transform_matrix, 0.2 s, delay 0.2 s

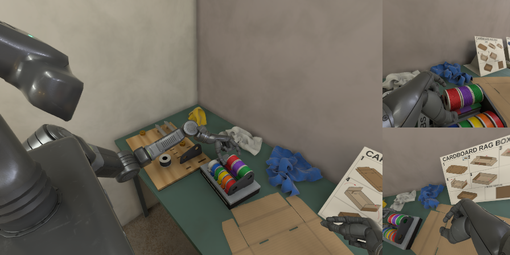R 520 -237 209, -5 78 -62, 95 -14 -26, 3, tips 15 33 124, 16 60 125, 6 44 74, -10 40 66, -21 39 60. L 575 156 113, 2 -71 -70, -98 14 -16, 46, tips 15 -5 125, 15 -88 126, 6 -45 69, -10 -41 61, -21 -40 55. Base. Camera 71 -235 741, 48 64 -60, 79 -61 -3
right matrix: 0.293 0.955 -0.052 0.520 0.605 -0.143 0.783 -0.237 0.740 -0.261 -0.619 0.209; gripper: 0.003; thumb: 0.015 0.033 0.124; index: 0.016 0.060 0.125; middle: 0.006 0.044 0.074; ring: -0.010 0.040 0.066; little: -0.021 0.039 0.060
left matrix: -0.215 -0.977 0.016 0.575 -0.689 0.140 -0.712 0.156 0.693 -0.164 -0.702 0.113; gripper: 0.046; thumb: 0.015 -0.005 0.125; index: 0.015 -0.088 0.126; middle: 0.006 -0.045 0.069; ring: -0.010 -0.041 0.061; little: -0.021 -0.040 0.055
base: 0.000 0.000 0.000

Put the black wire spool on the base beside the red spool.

right matrix: 0.293 0.955 -0.052 0.520 0.605 -0.143 0.783 -0.237 0.740 -0.261 -0.619 0.210; little: -0.021 0.039 0.059
left matrix: -0.187 -0.981 0.049 0.537 -0.895 0.150 -0.420 0.207 0.405 -0.122 -0.906 0.153; middle: 0.006 -0.044 0.074; ring: -0.010 -0.041 0.064; little: -0.022 -0.040 0.057
